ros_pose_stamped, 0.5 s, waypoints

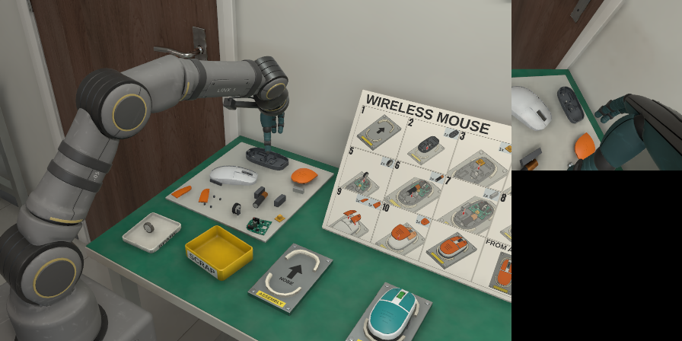R 616 -57 149, -1 0 -100, 93 36 -1, 74, tips 13 -4 104, 18 82 105, 3 83 105. Base. Camera -257 -627 756, 68 48 -55, 56 -83 -2
pose: {position: {x: 0.6160, y: -0.0574, z: 0.1487}, orientation: {x: -0.567, y: -0.823, z: 0.003, w: 0.002}}
gripper: {position: 0.0738}
thumb: {thumb_x: 0.0129, thumb_y: -0.0036, thumb_z: 0.1044}
index: {index_x: 0.0177, index_y: 0.0824, index_z: 0.1054}
middle: {middle_x: 0.0034, middle_y: 0.0833, middle_z: 0.1052}
base: {forward: 0.0000, left: 0.0000, turn_left: 0.000}

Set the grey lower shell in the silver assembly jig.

pose: {position: {x: 0.7212, y: 0.0370, z: 0.0626}, orientation: {x: -0.715, y: -0.700, z: 0.002, w: -0.001}}
gripper: {position: 0.0716}
thumb: {thumb_x: 0.0129, thumb_y: -0.0026, thumb_z: 0.1044}
index: {index_x: 0.0177, index_y: 0.0814, index_z: 0.1054}
middle: {middle_x: 0.0034, middle_y: 0.0813, middle_z: 0.1052}
base: {forward: -0.0002, left: -0.0001, turn_left: 0.000}
